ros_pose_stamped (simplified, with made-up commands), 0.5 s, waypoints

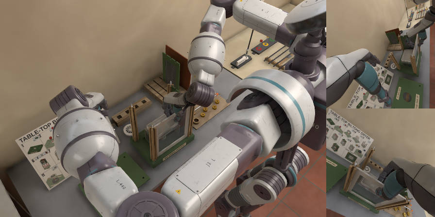R 391 204 264, 3 0 -100, 100 1 3, 21, tips 21 37 153, 29 77 154, 6 78 155. L 458 519 427, 0 0 -100, -71 71 0, 119, tips 22 14 152, 30 -130 154, 6 -130 154. Base. Camera -192 769 1241, 50 -43 -75, -66 -75 0
right_pose: {position: {x: 0.3910, y: 0.2036, z: 0.2642}, orientation: {x: 0.703, y: 0.711, z: 0.010, w: 0.011}}
right_gripper: {position: 0.0206}
right_thumb: {thumb_x: 0.0212, thumb_y: 0.0370, thumb_z: 0.1530}
right_index: {index_x: 0.0294, index_y: 0.0775, index_z: 0.1543}
right_middle: {middle_x: 0.0063, middle_y: 0.0785, middle_z: 0.1545}
left_pose: {position: {x: 0.4579, y: 0.5189, z: 0.4269}, orientation: {x: 0.384, y: -0.923, z: 0.002, w: 0.002}}
left_gripper: {position: 0.1190}
left_thumb: {thumb_x: 0.0215, thumb_y: 0.0136, thumb_z: 0.1519}
left_index: {index_x: 0.0299, index_y: -0.1296, index_z: 0.1536}
left_middle: {middle_x: 0.0058, middle_y: -0.1302, middle_z: 0.1545}
base: {forward: 0.0000, left: 0.0000, turn_left: 0.000}

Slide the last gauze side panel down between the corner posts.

right_pose: {position: {x: 0.3910, y: 0.2036, z: 0.2892}, orientation: {x: 0.703, y: 0.711, z: 0.010, w: 0.012}}
right_gripper: {position: 0.0208}
right_thumb: {thumb_x: 0.0215, thumb_y: 0.0371, thumb_z: 0.1531}
right_index: {index_x: 0.0296, index_y: 0.0784, index_z: 0.1544}
right_middle: {middle_x: 0.0063, middle_y: 0.0796, middle_z: 0.1546}
left_pose: {position: {x: 0.4577, y: 0.5183, z: 0.4280}, orientation: {x: 0.388, y: -0.922, z: 0.001, w: 0.002}}
base: {forward: -0.0002, left: 0.0002, turn_left: 0.000}
